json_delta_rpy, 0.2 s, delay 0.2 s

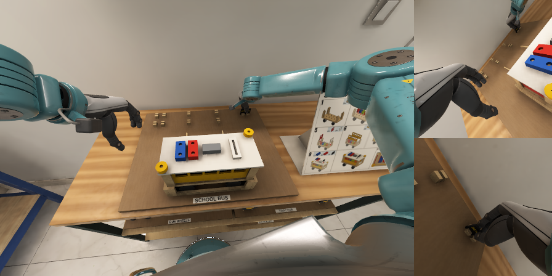R 627 -363 50, 1 -34 -94, 98 -16 7, 2, tips 15 36 124, 24 53 126, 6 54 125. L 440 108 214, 0 1 -100, -91 41 0, 63, tips 15 -7 124, 24 -86 125, 7 -86 125. Base. Head -16 50. Camera 151 -22 484, 62 -18 -77, -28 -96 0

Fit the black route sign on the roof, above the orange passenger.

{"right": {"position": {"x": 0.1, "y": 0.1, "z": 9.0}, "grip": 0.00}}
